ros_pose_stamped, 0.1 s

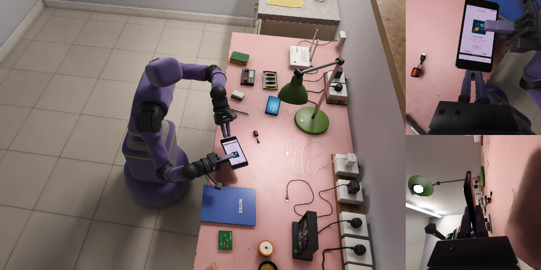R 461 -260 72, 85 52 0, 0 0 -100, 8. L 433 -159 85, 30 -55 -78, -88 -48 -1, 8. Camera 451 -908 1143, -9 57 -82, 99 16 0
right_pose: {position: {x: 0.4614, y: -0.2603, z: 0.0724}, orientation: {x: -0.617, y: 0.346, z: -0.346, w: 0.616}}
right_gripper: {position: 0.0084}
left_pose: {position: {x: 0.4331, y: -0.1588, z: 0.0846}, orientation: {x: 0.810, y: -0.483, z: 0.287, w: 0.168}}
left_gripper: {position: 0.0084}

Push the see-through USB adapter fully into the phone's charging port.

right_pose: {position: {x: 0.4602, y: -0.2530, z: 0.0721}, orientation: {x: -0.622, y: 0.338, z: -0.339, w: 0.620}}
right_gripper: {position: 0.0000}
left_pose: {position: {x: 0.4326, y: -0.1612, z: 0.0837}, orientation: {x: 0.806, y: -0.482, z: 0.294, w: 0.176}}
left_gripper: {position: 0.0000}
